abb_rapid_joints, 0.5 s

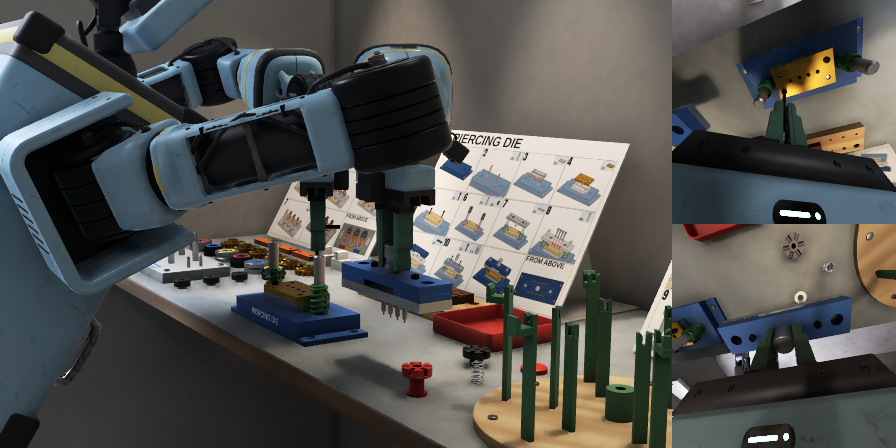R joints 146 54 -100 121 106 -91 61, 436 -237 143, 1 0 -100, 8 -100 0, 24. L joints 144 12 -100 102 -70 82 59, 436 -8 130, 0 0 -100, 46 89 0, 4. Torso joints 325. Base. Camera -185 -1345 384, 43 89 -15, 90 -44 0
T_ROB_R: MoveAbsJ [145.8,54.0,-100.2,120.9,105.7,-90.6,61.3], vmax, fine, tool0;
T_ROB_R: g_MoveTo 24.0;
T_ROB_L: MoveAbsJ [144.0,12.5,-99.5,102.1,-70.3,81.5,59.3], vmax, fine, tool0;
T_ROB_L: g_MoveTo 4.4;
Set_torso [325.3];
Set_base [0.0,0.0,0.0];

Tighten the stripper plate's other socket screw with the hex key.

T_ROB_R: MoveAbsJ [146.5,53.9,-99.7,120.7,106.5,-91.3,61.3], vmax, fine, tool0;
T_ROB_R: g_MoveTo 0.3;
T_ROB_L: MoveAbsJ [138.8,13.3,-93.8,102.6,-74.4,86.6,0.0], vmax, fine, tool0;
T_ROB_L: g_MoveTo 0.4;
Set_base [-0.1,0.0,0.0];
